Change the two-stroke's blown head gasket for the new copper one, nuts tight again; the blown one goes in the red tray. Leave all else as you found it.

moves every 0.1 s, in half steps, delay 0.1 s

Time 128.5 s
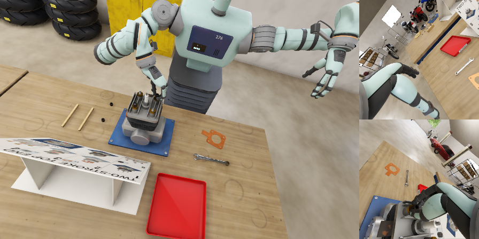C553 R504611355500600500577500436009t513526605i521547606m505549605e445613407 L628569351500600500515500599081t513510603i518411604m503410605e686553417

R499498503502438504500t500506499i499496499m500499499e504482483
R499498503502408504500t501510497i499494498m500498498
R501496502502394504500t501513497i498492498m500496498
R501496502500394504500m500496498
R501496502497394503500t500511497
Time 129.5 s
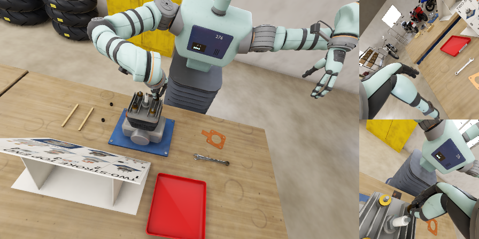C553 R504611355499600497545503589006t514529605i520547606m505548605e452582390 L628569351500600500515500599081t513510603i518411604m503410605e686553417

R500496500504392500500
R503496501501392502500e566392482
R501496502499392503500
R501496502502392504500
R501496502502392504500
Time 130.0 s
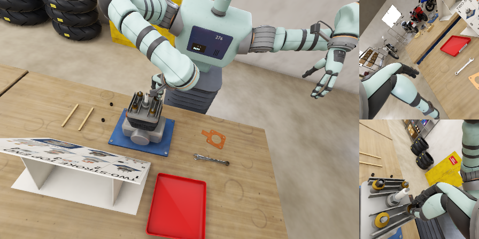C553 R504611355501600500446500584006t514529604i520547606m505549605e467554385 L628569351500600500515500599081t513510603i518411604m503410605e686553417

R499496503500392504500
R501496502501392506500
R501496502501392508500
R502496504500392509500e484474522
R500496504497392508500
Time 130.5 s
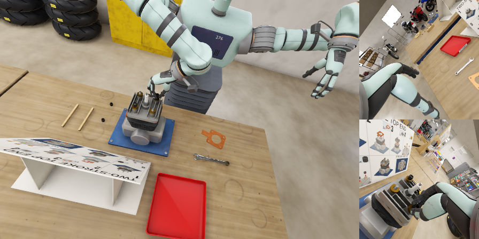C553 R505611355494600500400494495006t513529604i520546606m505549605e472540389 L628569351500600500515500599081t513510603i518411604m503410605e686553417

R498498505496394506500
R497496503497394503500
R497496503502394499500
R496498502505394496500
R496498502507394495500
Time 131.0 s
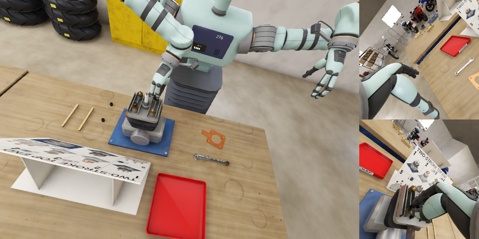C553 R505611355495600493454492412006t512529604i520546606m505549605e456538401 L628569351500600500515500599081t513510603i518411604m503410605e686552417

R496496502507402497500
R496496500505440498500e455532546
R496496500501480497500
hold
hold
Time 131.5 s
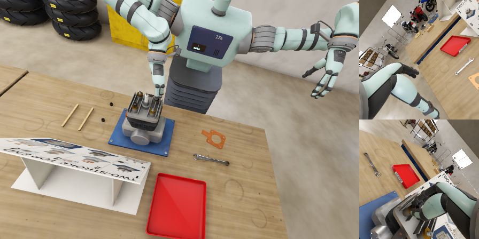C553 R505611355500600496511496401006t513529605i520546606m505549605e440546416 L628569351500600500515500599081t513510603i518411604m503410605e686553417

R498498501499504498500t500508498i499495498m500497499
R498498501497504497500t500503499i500498499m500499499
R497498503495502498500t500499500i500501500m500501500
R497498503496504500500t500499500i500502500m500502500
R499496503494516501500t500498500i500502500m500502500
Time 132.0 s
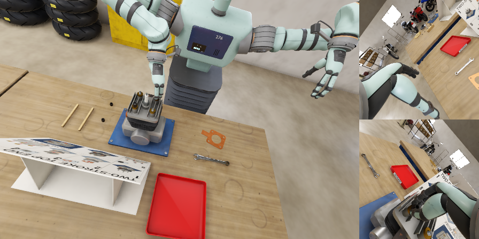C553 R504611355501600493509493401008t513527605i520547606m506550605e439546416 L628569351500600500515500599081t513510603i518411604m503410605e686553417

R499498503492532501500t500498500i500502500m500502500
R502498504488564503500t500495500i500507500m500505500
R503498503485594505500t500495499i500510499m500505500
R505498502487606506500t500497500i499508499m500504500
R504498500492610506500i500504500
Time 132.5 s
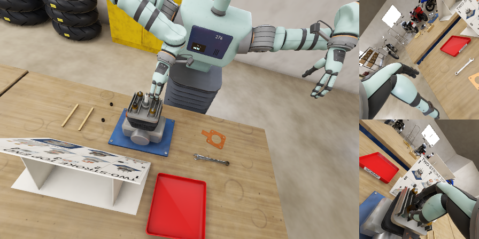C553 R504611355492599485453483413020t513522604i520555605m506555605e450542404 L628569351500600500515500599081t513510603i518411604m503410605e686553417

R503496501500610500500
R500496500505610491500i500499500
R496498502506608484500
R496498502503608481500
R496498502499608483500
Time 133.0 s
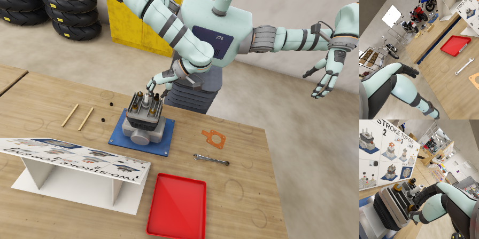C553 R505611355492600500401492509022t513522605i520557605m506556605e472543387 L628569351500600500515500599081t513510603i518411604m503410605e686553417

R496498502497608488500
R497498503497608493500e489534490
R497498503496606495500
R497498503495606498500e470548496
R497500503497606499500
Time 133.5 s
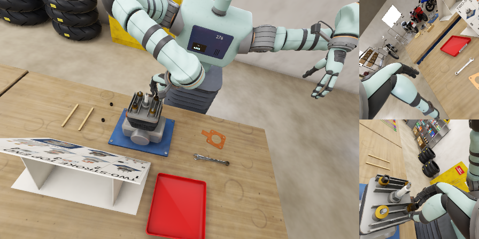C553 R505611355500600500458500591022t513522605i520557605m506556605e467554385 L628569351500600500515500599081t513510603i518411604m503410605e686553418

R497498503497608499500
R497498503496608500500
R497500503494608501500
R500500504494608501500
R499498503496608502500
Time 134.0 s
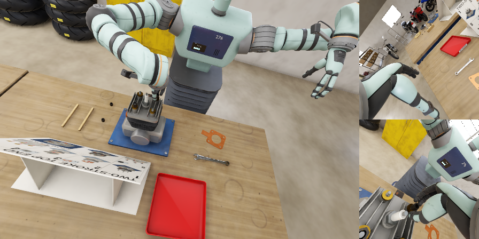C553 R505611355497600497558504582022t513522605i520557605m506556605e451576391 L628569351500600500515500599081t513510603i518411604m503410605e686553418

R499498503498608501500e453570547
R501498502498608496500
R500498500498608495500
R498496501498608495500
R499496503498608495500e471544554
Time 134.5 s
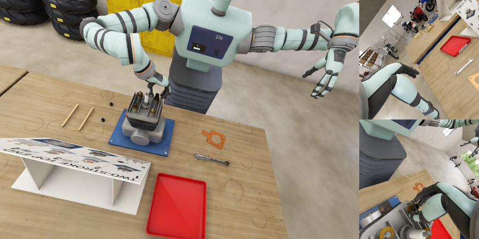C553 R504611355496600501600504501022t513522605i520557605m506556605e440589403 L628569351500600500515500599081t513510603i518411604m503410605e686553417

R502498504496608495500
R501498502496600495500e487524530
R501496502496562495500
hold
R501496502500502500500
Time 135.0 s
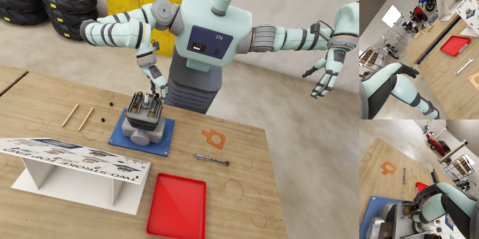C553 R504611355500600499570499429022t513522605i520557605m506556605e435596413 L628569351500600500515500599081t513510603i518411604m503410605e686553417

hold
Rt500504500i500498500m500498500
R499498503500496500500t500506500i500495500m500495500
R501498502500492500500t500506500
Rt500506500i500495500m500495500
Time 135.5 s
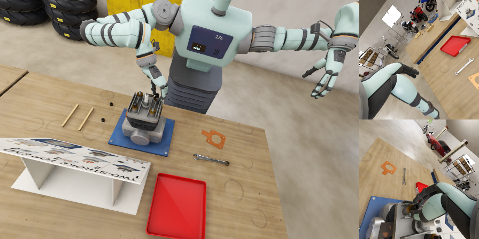C553 R504611355500600500572500430015t513525605i520554605m506553605e435596413 L628569351500600500515500599081t513510603i518411604m503410605e686553417

R499496503500496500500t500506500i500495500m500495500
Rt500501499i500495500m500495500
R501498502500496500500i500495500m500495500
R501498502500486500500t500507498i499498499m500499499
R501498502501468502500t501512497i499498498m499498498
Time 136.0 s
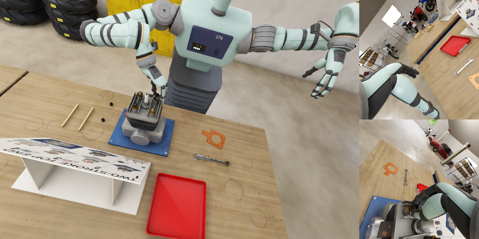C553 R504611355500600500575500434008t513527605i520548606m506548606e435596413 L628569351500600500515500599081t513510603i518411604m503410605e686553417

R499498503502438504500
R499498503502408504500t500512497i500497499
R503496501502396504500m500496498
R503496501502394504500t499511497i499495499
R503498503500394504500t499511496m500495498
